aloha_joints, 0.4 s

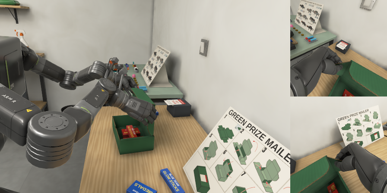R joints 72 42 -79 111 18 -77 138, 587 -134 965, 57 47 -68, 66 -75 3, 0, tips 15 39 124, 20 51 124, 3 52 126, -12 53 122, -28 49 109. L joints 49 32 -49 112 7 -84 116, 584 133 968, 58 -46 -68, -65 -76 -4, 0, tips 14 -39 124, 21 -51 124, 3 -53 126, -12 -56 122, -28 -50 109. Torso joints 282. Base. Camera 354 -852 1325, 26 90 -35, 97 -26 4
[0.851, 0.558, -0.849, 1.956, 0.124, -1.457, 2.028, 0.00, 0.014, -0.039, 0.124, 0.021, -0.051, 0.124, 0.003, -0.053, 0.126, -0.012, -0.056, 0.122, -0.028, -0.050, 0.109, 1.257, 0.727, -1.373, 1.944, 0.310, -1.347, 2.403, 0.00, 0.015, 0.039, 0.124, 0.020, 0.051, 0.124, 0.003, 0.052, 0.126, -0.012, 0.053, 0.122, -0.028, 0.049, 0.109, 0.282, 0.000, 0.000, 0.000]

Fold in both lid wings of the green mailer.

[0.864, 0.415, -0.914, 1.948, -0.065, -1.708, 2.176, 0.01, 0.018, -0.058, 0.116, 0.021, -0.044, 0.121, 0.005, -0.044, 0.122, -0.012, -0.052, 0.120, -0.028, -0.050, 0.109, 1.248, 0.583, -1.390, 1.945, 0.232, -1.638, 2.573, 0.00, 0.018, 0.059, 0.115, 0.020, 0.044, 0.121, 0.004, 0.046, 0.122, -0.012, 0.049, 0.121, -0.028, 0.049, 0.109, 0.281, 0.000, 0.000, 0.000]
